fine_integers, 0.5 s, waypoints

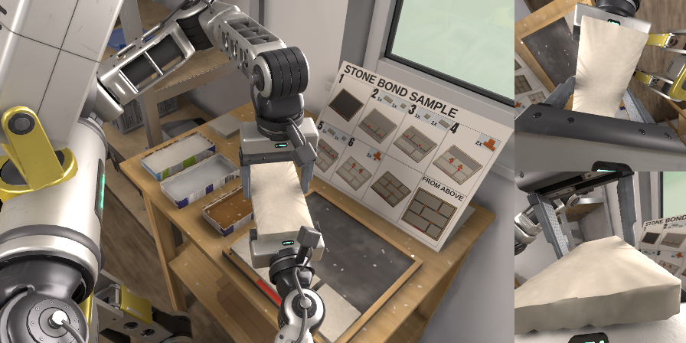R 381 9 235, 9 98 16, 100 -9 0, 52. L 379 -2 267, 0 0 -100, -99 11 0, 86. Base. Camera 234 -462 726, 18 73 -66, 97 -24 0
38138,944,23453,-11470,-10498,-13509,5229,37919,-203,26707,20971,-23385,22,8608,0,0,0

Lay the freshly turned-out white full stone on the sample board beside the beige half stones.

37773,-2462,22170,-11465,-10489,-13512,5229,37897,-210,26741,20957,-23396,20,7179,-1,2,3
